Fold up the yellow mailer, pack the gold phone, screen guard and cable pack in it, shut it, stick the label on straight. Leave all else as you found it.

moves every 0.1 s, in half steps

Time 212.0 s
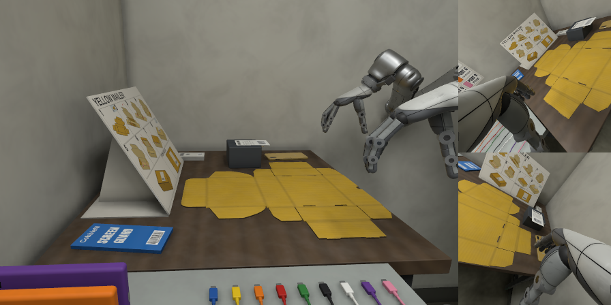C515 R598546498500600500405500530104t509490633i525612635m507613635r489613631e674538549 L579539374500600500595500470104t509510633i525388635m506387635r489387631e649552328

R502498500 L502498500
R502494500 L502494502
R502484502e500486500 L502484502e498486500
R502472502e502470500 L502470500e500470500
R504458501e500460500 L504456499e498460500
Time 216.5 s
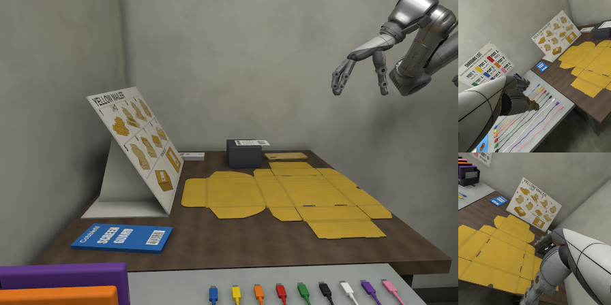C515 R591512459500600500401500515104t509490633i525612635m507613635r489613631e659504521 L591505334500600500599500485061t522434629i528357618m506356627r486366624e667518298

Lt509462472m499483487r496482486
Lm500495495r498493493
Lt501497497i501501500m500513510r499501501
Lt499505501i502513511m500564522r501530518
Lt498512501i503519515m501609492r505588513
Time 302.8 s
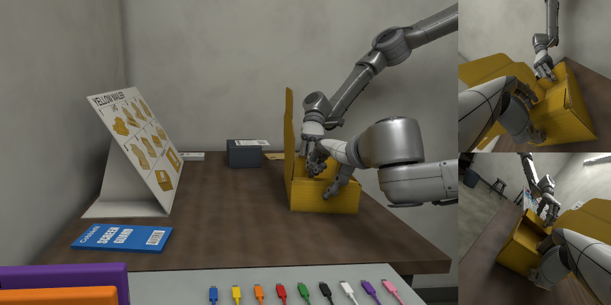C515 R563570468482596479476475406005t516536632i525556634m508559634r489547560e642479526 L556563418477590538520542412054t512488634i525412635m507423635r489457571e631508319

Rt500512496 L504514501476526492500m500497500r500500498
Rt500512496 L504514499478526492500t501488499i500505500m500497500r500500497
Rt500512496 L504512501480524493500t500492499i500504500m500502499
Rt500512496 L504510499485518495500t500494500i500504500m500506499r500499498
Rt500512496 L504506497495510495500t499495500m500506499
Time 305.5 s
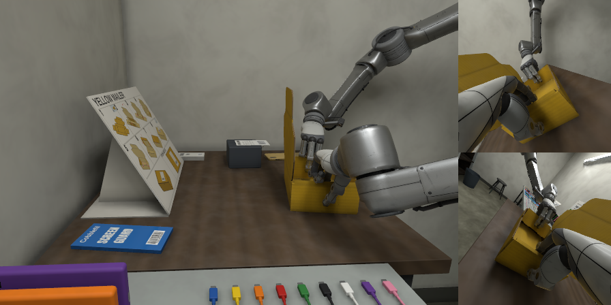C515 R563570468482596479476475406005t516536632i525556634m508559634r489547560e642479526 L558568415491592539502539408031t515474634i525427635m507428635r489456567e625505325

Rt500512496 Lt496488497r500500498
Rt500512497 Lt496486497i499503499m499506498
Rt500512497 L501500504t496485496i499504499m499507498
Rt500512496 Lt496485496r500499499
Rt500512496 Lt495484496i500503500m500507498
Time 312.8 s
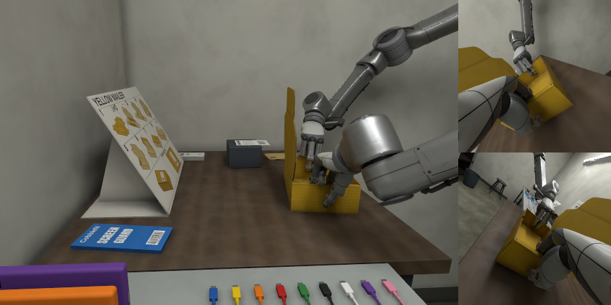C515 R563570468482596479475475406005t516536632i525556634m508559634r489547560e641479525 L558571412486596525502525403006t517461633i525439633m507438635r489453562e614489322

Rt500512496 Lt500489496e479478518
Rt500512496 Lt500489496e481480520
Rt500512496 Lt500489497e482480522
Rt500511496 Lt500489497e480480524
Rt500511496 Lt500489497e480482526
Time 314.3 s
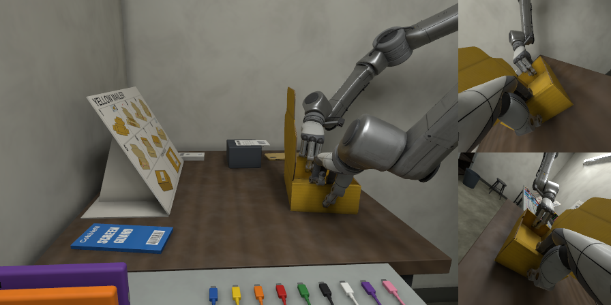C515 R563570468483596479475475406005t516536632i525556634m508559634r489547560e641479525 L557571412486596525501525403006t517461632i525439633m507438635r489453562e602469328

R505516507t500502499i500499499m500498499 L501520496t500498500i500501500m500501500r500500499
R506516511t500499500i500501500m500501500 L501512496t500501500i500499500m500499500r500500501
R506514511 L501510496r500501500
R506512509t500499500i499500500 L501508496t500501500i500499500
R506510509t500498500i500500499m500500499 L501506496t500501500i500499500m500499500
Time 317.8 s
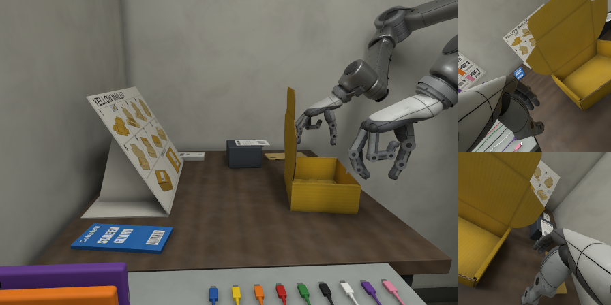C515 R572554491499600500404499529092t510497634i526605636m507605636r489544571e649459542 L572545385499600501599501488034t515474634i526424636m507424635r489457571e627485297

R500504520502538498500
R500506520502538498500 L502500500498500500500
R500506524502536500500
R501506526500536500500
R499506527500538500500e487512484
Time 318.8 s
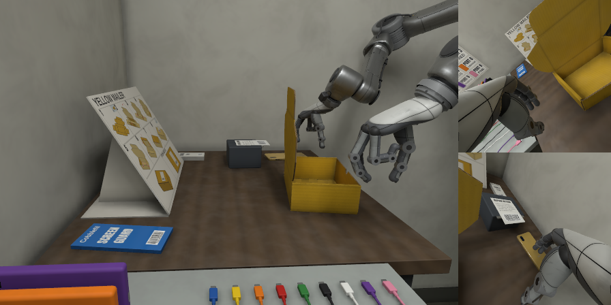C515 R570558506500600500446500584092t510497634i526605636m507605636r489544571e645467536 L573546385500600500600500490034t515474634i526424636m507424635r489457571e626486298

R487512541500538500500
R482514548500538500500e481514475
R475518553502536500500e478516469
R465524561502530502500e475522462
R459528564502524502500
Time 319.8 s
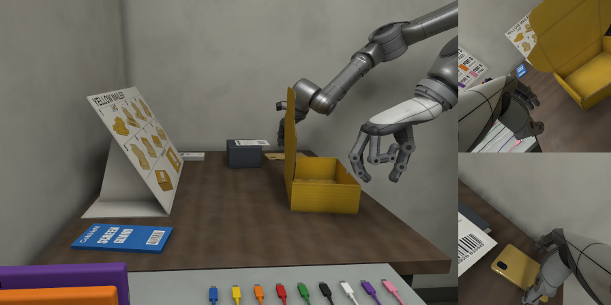C515 R556568529501600500486500599092t510497634i526605636m507605636r489544571e638475523 L573546385500600500600500490034t515474634i526424636m507424635r489457571e626486298

hold
R502500500500500500500
hold
R502508500
R504524499500502500500
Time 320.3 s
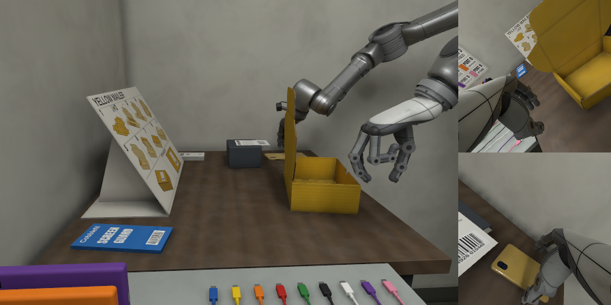C515 R556569529501600501486500599092t510497634i526605636m507605636r489544571e638476523 L573546385500600500600500490034t515474634i526424636m507424635r489457571e626486298

R504530499
R502524500
R502516500
R504510499
hold
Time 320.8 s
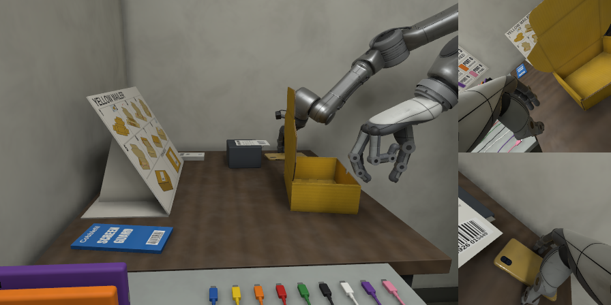C515 R557575529501600500486500599092t510497634i526605636m507605636r489544571e637480519 L573546385500600500600500490034t515474634i526424636m507424635r489457571e626486298

R502500500
hold
hold
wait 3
R504496499
Rm500501500
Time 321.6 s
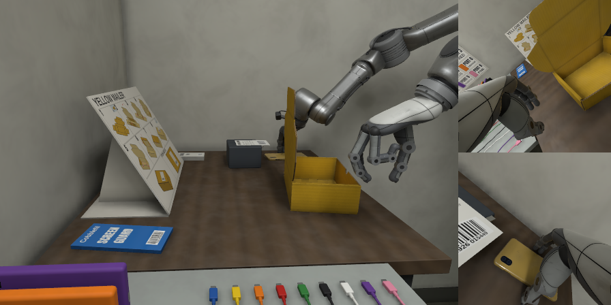C515 R557575529501600501486500599092t510497634i526605636m507605636r489544571e637481519 L573546385500600500600500490034t515474634i526424636m507424635r489457571e626486298

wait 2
Ri500499500m500499500
Rt501503500i500495500m500495500
Rt501507500i500492500m500491500
Rt502509500i500496500m500491500
Rt500502500i500496500m500496500
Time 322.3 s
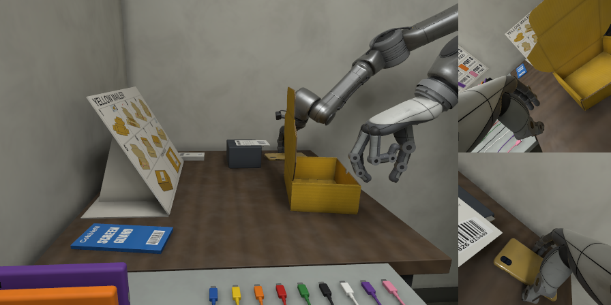C515 R557575529501600501486500599079t511504634i526598636m507598636r489544571e637480519 L573546385500600500600500490034t515474634i526424636m507424635r489457571e626486298

R504498499t500502500i500496500m500500499
Ri500500499m500499500
Rt500507500i500499500m500496500r500500498
Rt500513500i499495501m500492500r500500497
Rt501517499i499492501m500491499r500500497
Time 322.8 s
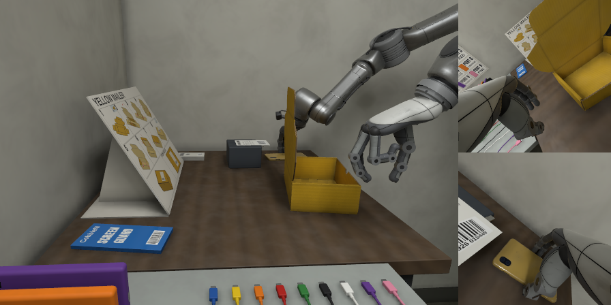C515 R557575529501600501486500599070t512509634i525595636m507595636r489544569e637480519 L573546385500600500600500490034t515474634i526424636m507424635r489457571e626486298

Rt500515499m500491499r500500497
Rt500515499i500492500m500490499r500500497
Rt500513499i500493500m500491499r500500497
Rt500510499i500495499m500493499r500500497
Rt500507500i500497500m500495500r500501497
R502502500t500505500i500499500m499496500r500501497
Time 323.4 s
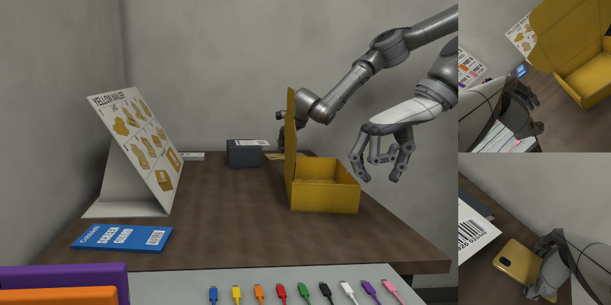C515 R557575529501600500486500599070t512508634i526594635m507594635r489544564e637481519 L573546385500600500600500490034t515474634i526424636m507424635r489457571e626486298

R502504500t500503500m499497500r500501498
Rt500503500i500500499m500498500r500501500
R504504499t500502500r500500502
Rt500501500i500501500m500499500r500500503
Rr500499504
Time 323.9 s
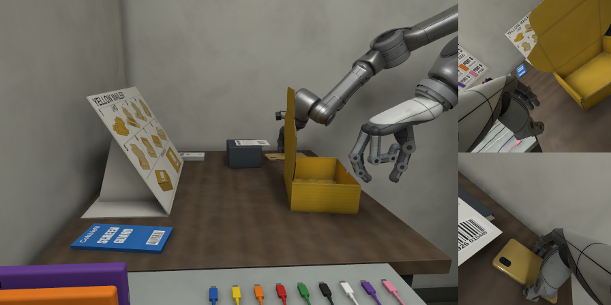C515 R557575529501600501486499599072t511507634i526595635m507594635r489545564e637481518 L573546385500600500600500490034t515474634i526424636m507424635r489457571e626486298

Rt500501500
Rr500499503
Rt500504500i500498500
Rt500509500i500496500m500496500
Rt500515500i499493500m500494500r500501498
Rt501517499i499493500m500492499r500500497
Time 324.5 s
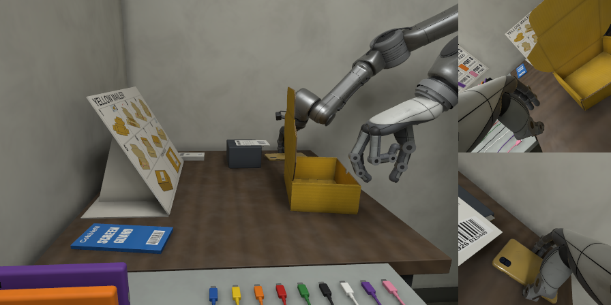C515 R557575529501600501486499599070t512508634i526594635m507594635r489544567e637481518 L573546385500600500600500490034t515474634i526424636m507424635r489457571e626486298

Rt501518499i499492500m500491499r500500497
Rt501518499m500490499r500501497
Rt500517499r500501497
Rt500517499r500501497
Rt500517499r500501497
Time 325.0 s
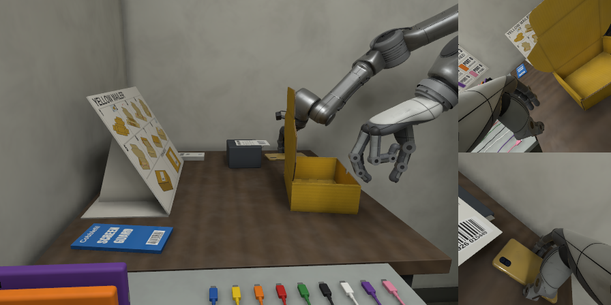C515 R557575529501600501486499599069t512508634i525593635m507594635r489545562e637481518 L573546385500600500600500490034t515474634i526424636m507424635r489457571e626486298

Rt500517499
Rt500517499r500501499
R504500499t500517499r500501499
R504492499t500517499
R504478499t500517499
R502456500t500517499e497470517
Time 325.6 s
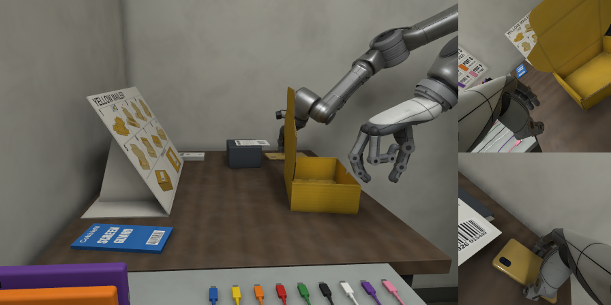C515 R557574529501600501486500599069t512508634i525593635m507593635r489547560e638480520 L572546385500600500600500490034t515474634i526424636m507424635r489457571e626486298

R505438493500498500500t500517499i500493500
R516424475500488500500t500517499
R527422456500478500500t500518499
R535444439500470500500t500518499e517462538
R539470424498464498500t500517499m499491499e513476524
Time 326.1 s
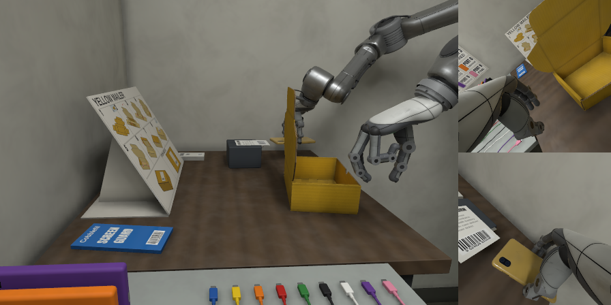C515 R562557520499600501472499596069t512508634i526593635m507593635r489547560e641468532 L573546385500600500600500490034t515474634i526424636m507424635r489457571e626486297

R537484416498462498500t500517499e509486515
R533486415500460498500t500517499e503490508
R529484413500460498500t500517499e500496502
R525484414498462498500t500517499e495496497
R518486411498462500500t500517499e488494490
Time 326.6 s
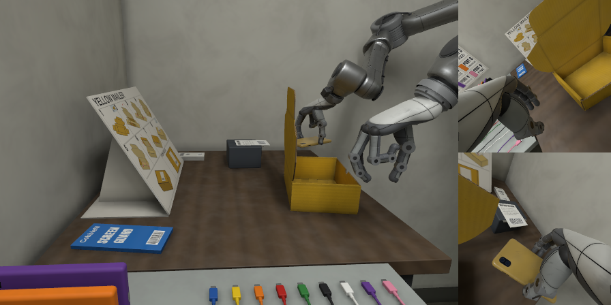C515 R570554498500600501440499580069t512508634i526593635m507593635r489547560e643465534 L573546385500600500600500490034t515474634i526424636m507424635r489457571e626486298

R512486410500460500500t500517499e483494485
R505488408500460498500t500517499e478498478
R501490406498462498500t500517499e475502472
R495490405498462500500t500517499e471502467
R492490404498462500500t500517499e468502461
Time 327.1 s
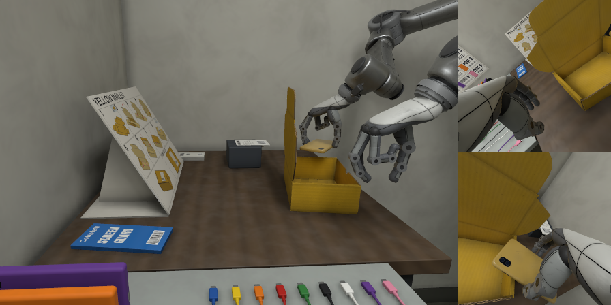C515 R571551473500600501415500553069t512508634i526593635m507593635r489547560e637465528 L573546385500600500600500490034t515474634i526424636m507424635r489457571e626486298

R488490405500462500500t500517499e465500456
R487490405500462500500t500517499e465498454
R485492405498462500500t500517499m500491499e467500451
R483492410498464500500t500517499e471500454
R487492429498472500500t500517499e477500462
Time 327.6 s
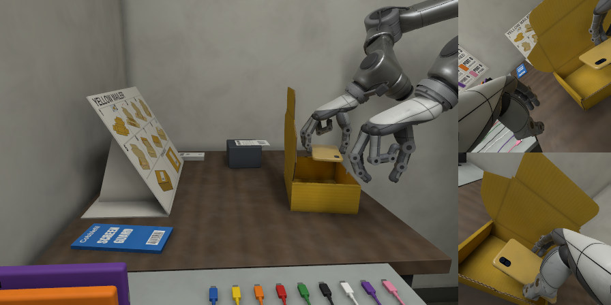C515 R567550447500600501402500520069t512508634i526593635m507593635r489547560e628464516 L573546385500600500600500490034t515474634i526424636m507424635r489457571e626486298

R491492449498480500500t500517499e482498471
R498496476498490502500t500517499e491500485
R501498496498496502500t500517499
R502496502t500517499
R502496502t500517499
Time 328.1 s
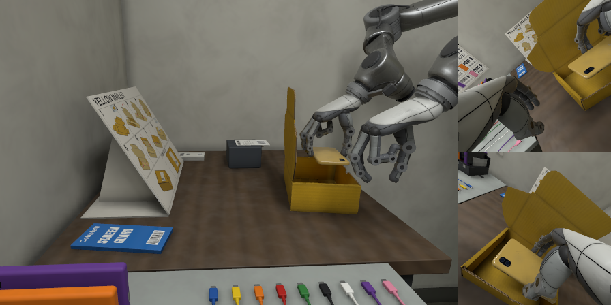C515 R565549440499600501400499510069t512508634i526593635m507593635r489547560e626464512 L573546385500600500600500490034t515474634i526424636m507424635r489457571e626486297

Rt500517499
Rt500518499
Rt500518499
R503498504t500517499
Rt500517499
Rt500517499
Rt500517499
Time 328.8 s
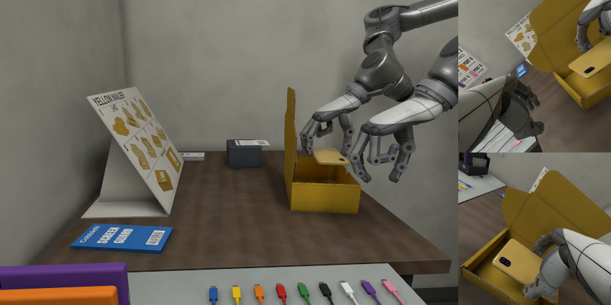C515 R565549440499600500401499510069t512508634i526593635m507593635r489547560e626464512 L573546385500600500600500490034t515474634i526424636m507424635r489457571e626486297

Rt500517499
R496508501t500517499
R488526502t500517499
R484548503t500517499
R484566503500502500500t500517499e501542471
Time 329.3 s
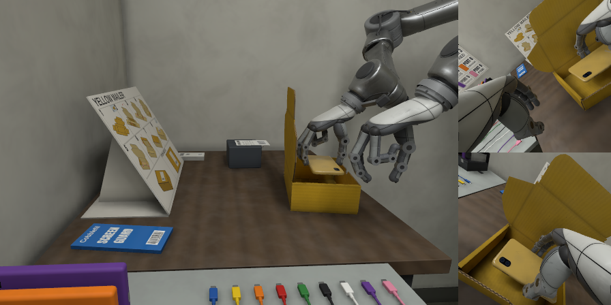C515 R562557440500600501401500510069t512508634i526593635m507593635r489547560e626468510 L573546385500600500600500490034t515474634i526424636m507424635r489457571e626486297

R488570502t500517499 L502498502
R498562500t500517499
R504552501t500517499
R504538501t500517499
R504526499t500517499
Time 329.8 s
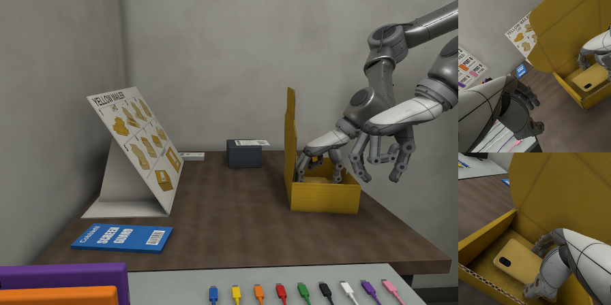C515 R561572440500600501401500511069t512508634i526593635m507593635r489547560e629479505 L573546385500600500600500490034t515474634i526424636m507424635r489457571e626486298

R502518502t500517499
R502510502t500517499
Rt500517499
Rt500518499
Rt500518499
Rt500517499
R502500500t500508500i500497500m500496500 L497498496500496500500t499504500i500497500m500497500
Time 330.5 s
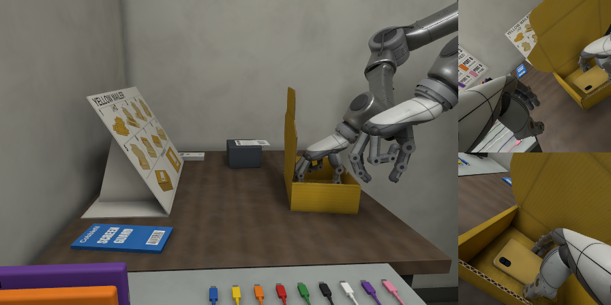C515 R561575440500600501401500511069t512508634i526593635m507593635r489547560e629481504 L572546385500600500600500490034t515474634i526424636m507424635r489457571e626486298

Rt500499500i500501500m500500501e495496495 L488498490500490500500t499507500i500493500m500493501
R502484502m500501500 L479498484500486500500t498510500i500490500m500490501
R504460501i500501500m500501500 L472498481500482500500t498511500i500489500m500489500
R506432501t500499500i500501500m500501499r500500501 L469498477500480500500t498511500i500489500m500489500
R506412501t499496500i500504500m500505500r500498505e486440523 L469498477500480502500t498511500i500489500m500489500e491494508
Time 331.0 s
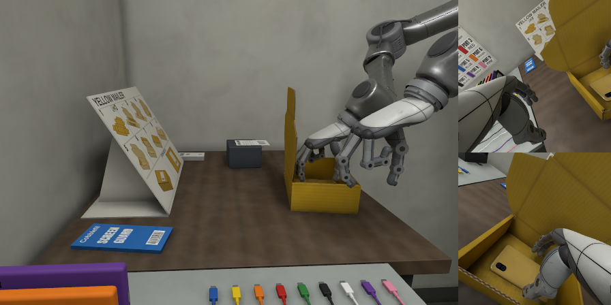C515 R562564440499600500401499511072t511507634i526595635m507595635r489547560e628476507 L565546379500600501600500506064t512489634i526409636m507409636r489457571e626487298

R511402506m500504500e487430527 L469498475498480502500t498511500i500489500m500489500e490494510
R517398513500504500500r500499506e494432532 L467496476498478500500t498511500i500489500m500489500
R526408530500510500500r500499506e503440540 L467498476500478500500t498511499i500489499m500489499
R536424552500516500500r500499505 L467498478500480500500t498511499i500489499m500489499
R536446575500522500500r500499504 L469498477500480500500i500493500m500493500
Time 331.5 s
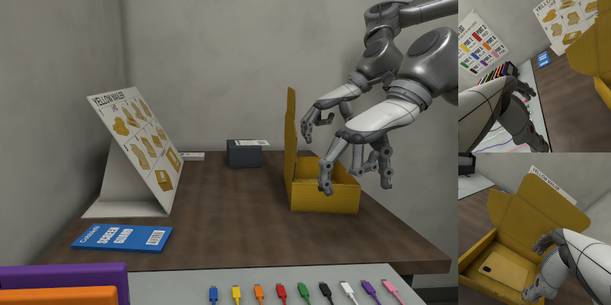C515 R568541448498600500402498520079t511503634i526598635m507598635r489544570e628460518 L556546372501600501597499525099t509507634i526391635m507391635r489457571e624486300

R523462591500528502500e533472557 L469496477498478502500
R510476600500532502500e534480551 L467496476498478502500
R503484603500532502500e535482548 L467498476498480500500
R495488605500532502500e532484541 L467498476500480500500
R486490600498532502500e529490533 L467498476500480502500
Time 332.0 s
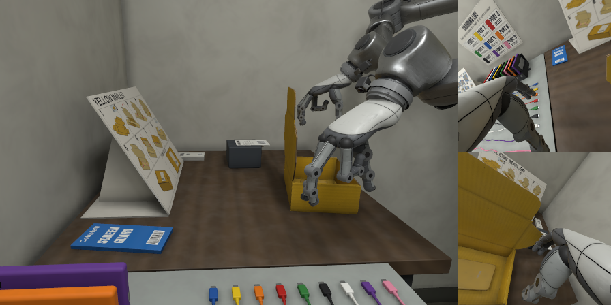C515 R569536473496600500411496544079t511503634i526598635m507598635r489544571e638454533 L547546366500600500591500542103t509509633i526390636m507390636r489457571e622486303

R478492600498534502500e523494524 L467498476498478502500
R471496599500532502500e515496516 L469498475498478500500
R464498594501532504500e507500507 L469496475500480500500
R460500591501530504500e502502502 L467496476500480502500
R462500582501528504500e497506496 L467498474500480502500
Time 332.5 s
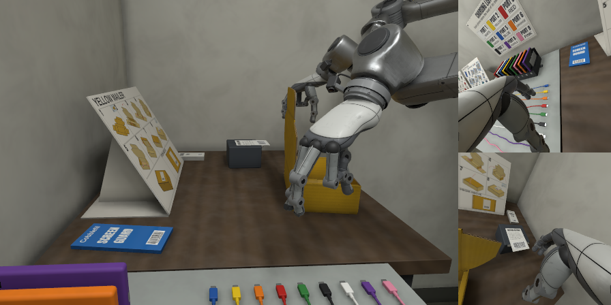C515 R558536501493600500430495571079t511503634i526598635m507598635r489544571e643453538 L537546358500600500579500561103t509509633i526390636m507390636r489457571e619485308

R468500569501524504500e495504495 L469500475498480500500
R480498544500516502500e495508493 L471496477498480500500
R493498518e495508493 L474496478500482502500
Re493502493 L483498485500488502500
R504498497502500502500
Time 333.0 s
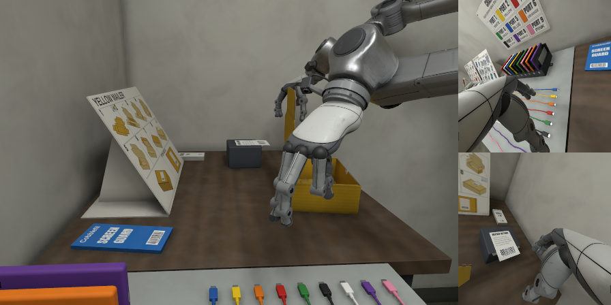C515 R554536509492600501437494578079t511503634i526598635m507598635r489544571e643453537 L530546353500600500569500572103t509509633i526390636m507390636r489457571e616485313

hold
hold
L502498500
hold
Re502514498
Re512546500
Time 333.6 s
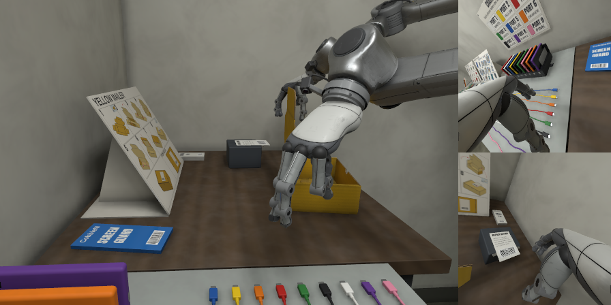C515 R554536509492600502437494578079t511503634i526598635m507598635r489544571e643454537 L530546353499600500569500572103t509509633i526390636m507390636r489457571e616485313

Re522574500
Re525592493
Re526594487
R502500500e524594477
Re523594469
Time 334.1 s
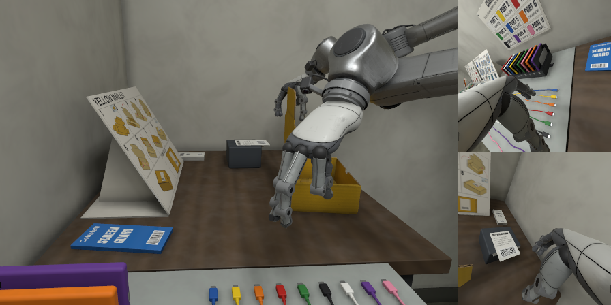C515 R554536509492600501437495577079t511503634i526598635m507598635r489544571e650476536 L530546353499600500569500572103t509509633i526390636m507390636r489457571e616485313

Re521592460
Re520592452
Re516588442
R502500500e512584433
Re509576425
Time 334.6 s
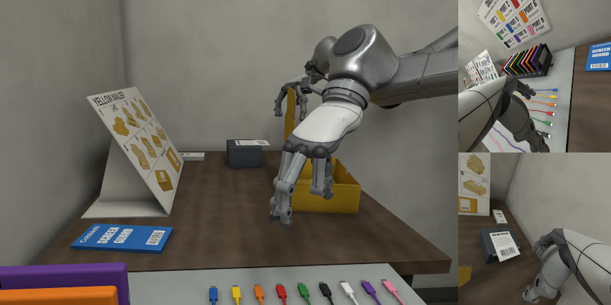C515 R554536509492600501437495578079t511503634i526598635m507598635r489544571e656500524 L530546353499600500569500572103t509509633i526390636m507390636r489457571e616485313

Re506570420
Re502562412
Re499554407
R504500499e495544407
Re494526436
